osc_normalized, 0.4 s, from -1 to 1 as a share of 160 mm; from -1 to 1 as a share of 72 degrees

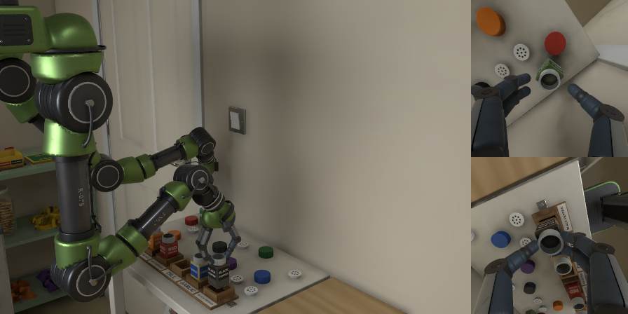R 439 -215 971, -2 0 -100, -97 26 2, 31, tips 0 -24 145, 12 25 147, -12 23 146. L 698 202 956, -1 0 -100, 74 67 -1, 58, tips 0 38 145, 12 -37 147, -12 -37 147. Base. Camera -296 -1220 1596, 60 75 -27, 78 -62 -1

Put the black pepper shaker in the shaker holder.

[0.004, 0.003, -0.113, -0.001, 0.001, -0.004, 0.75, 0.000, 0.000, 0.000, 0.000, 0.000, 0.000, 0.000, 0.000, 0.000, 0.000, 0.000, 0.000, 0.000, 0.000, 0.000, 0.07, 0.000, 0.000, 0.000, 0.000, 0.000, 0.000, 0.000, 0.000, 0.000, 0.000, 0.000, 0.000]
